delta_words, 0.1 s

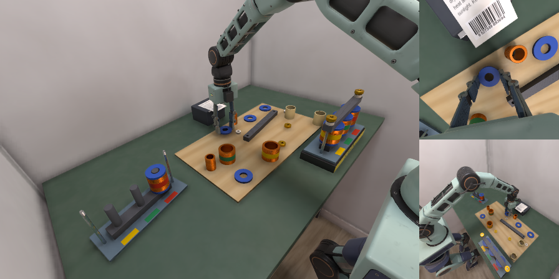R 23 436 711, 0 100 0, 89 0 45, 53. Base. Camera 1276, -5 57 82, 100 9 0

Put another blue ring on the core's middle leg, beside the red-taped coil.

R left 3 up 32 near 3 tipaway 0 close 3 B500500500
